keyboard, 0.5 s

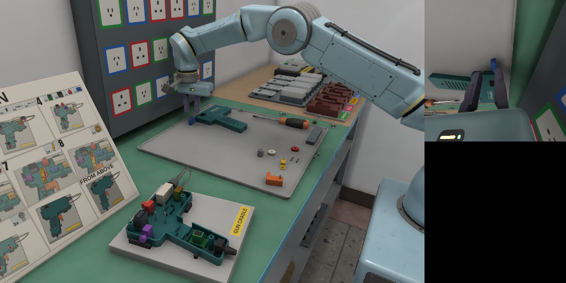R -70 351 898, 1 100 0, -93 1 37, 24. Base. Camera 414, 1 46 89, 100 -1 0

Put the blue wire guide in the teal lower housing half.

> d1 f14 w8
